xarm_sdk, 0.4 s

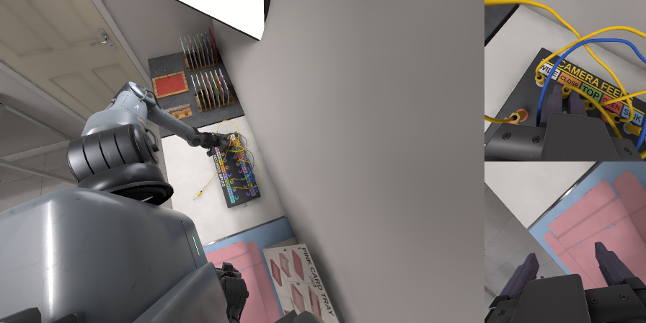R 39 -54 228, -22 17 -96, 78 -57 -28, 94. L 329 531 91, 61 12 -78, 20 -98 0, 15. Head 64 68. Camera 185 51 994, 16 34 -93, 90 -44 0
right.set_servo_cartesian([39.0, -53.9, 227.7, -163.8, -0.3, 53.9])
right.set_gripper_position(850)
left.set_servo_cartesian([329.4, 530.6, 90.6, 179.6, -38.4, 11.5])
left.set_gripper_position(131)
head.move(64.0, 68.0)

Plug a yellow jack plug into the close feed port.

right.set_servo_cartesian([39.0, -54.3, 227.7, -163.8, -0.3, 53.9])
left.set_servo_cartesian([329.1, 530.4, 70.7, 179.7, -38.2, 11.4])
left.set_gripper_position(0)
